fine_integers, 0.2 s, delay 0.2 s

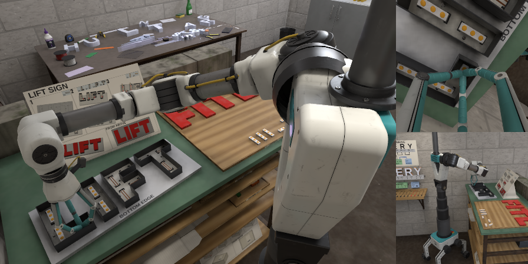R 555 25 897, 0 1 -100, -83 55 0, 0, tips 0 -4 198, 7 4 198, -3 4 198. Base. Camera 98 352 1549, 23 -76 -60, -96 -27 -3
55496,2505,89738,-14823,27612,77,0,0,-424,19813,654,355,19785,-293,356,19822,0,0,0

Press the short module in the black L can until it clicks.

55390,2432,89241,-14857,27685,71,0,0,345,19580,-143,-50,19514,799,-472,19484,-12,21,-1
